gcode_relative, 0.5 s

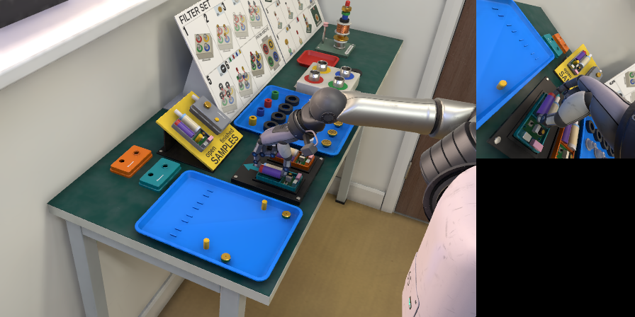R 374 -395 50, -1 0 -100, 98 -18 -1, 31, tips 13 8 105, 13 66 105, 5 37 56, -8 35 49. Base. Camera 259 443 697, 17 -78 -60, -96 -26 6

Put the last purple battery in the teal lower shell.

G91 G1 X-0.4 Y-0.1 Z-6.1 A-0.2 B-0.6 C0.0 S16.1
